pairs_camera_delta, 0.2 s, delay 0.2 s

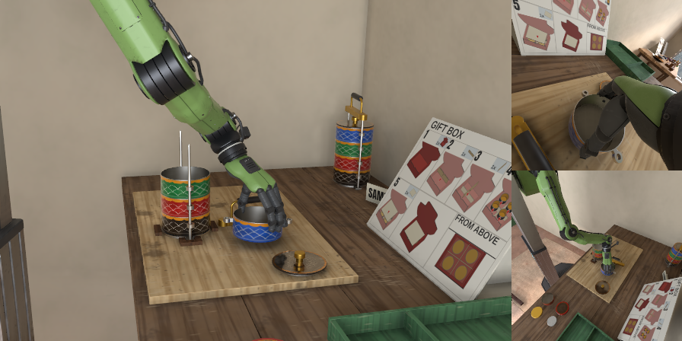R 14 101 1276, 7 94 34, 72 19 -66, 96, tips 13 -15 121, 21 105 125, 2 103 128, -14 101 123. Base. Camera 1322, 2 -96 -28

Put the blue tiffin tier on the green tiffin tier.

position x=-5 y=-52 z=-7 rotation rx=-0.6 ry=-12.0 rz=-4.7 grip=-7 thumb thumb_x=-4 thumb_y=+12 thumb_z=+2 index index_x=-1 index_y=-6 index_z=+2 middle middle_x=+1 middle_y=-12 middle_z=+1 ring ring_x=+1 ring_y=-9 ring_z=+1 | base forward=+0 left=+0 turn_left=+0.0
